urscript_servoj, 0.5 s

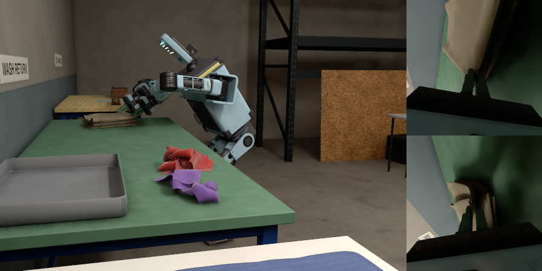R joints 120 53 -94 130 29 -69 -10, 573 -181 57, 81 14 -57, -56 -10 -82, 9. L joints 133 12 -106 118 -138 99 29, 535 27 56, 81 14 -57, -56 -11 -82, 7. Torso joints 287. Base. Camera 1164 2336 339, -42 -89 -17, -91 42 1
servoj([2.0951, 0.9320, -1.6434, 2.2646, 0.5037, -1.1976, -0.1753]) # right
rq_move(235) # right
servoj([2.3234, 0.2018, -1.8531, 2.0540, -2.4107, 1.7309, 0.4984]) # left
rq_move(239) # left
set_torso([0.287])
set_base([0.000, 0.000, 0.0000])

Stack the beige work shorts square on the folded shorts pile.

servoj([2.0957, 0.9321, -1.6434, 2.2676, 0.5048, -1.2003, -0.1745]) # right
rq_move(242) # right
servoj([2.3356, 0.1964, -1.8631, 2.0546, -2.4000, 1.7253, 0.5102]) # left
rq_move(245) # left
set_base([0.000, 0.000, -0.0001])
